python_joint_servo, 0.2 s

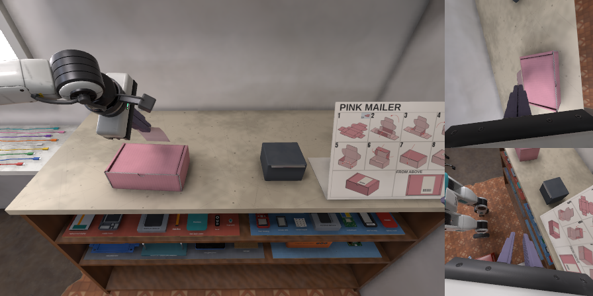R joints 115 75 -104 103 -63 81 -48, 441 -310 220, 10 40 -91, 97 -24 0, 22. L joints 114 64 -113 114 -116 66 -23, 567 334 196, 61 11 -78, -77 -14 -62, 0. Torso joints 348. Base. Camera 152 20 526, 74 18 -65, 23 -97 0
right.servo_j([2.008, 1.304, -1.823, 1.794, -1.108, 1.421, -0.839])
right.gripper.move(0.022)
left.servo_j([1.981, 1.118, -1.975, 1.987, -2.032, 1.151, -0.405])
left.gripper.move(0.000)
torso.move(0.348)
base.move(0.000, 0.000, 0.000)

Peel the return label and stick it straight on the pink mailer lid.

right.servo_j([2.008, 1.305, -1.823, 1.795, -1.108, 1.421, -0.839])
left.servo_j([1.934, 1.138, -1.992, 2.016, -2.097, 1.123, -0.366])
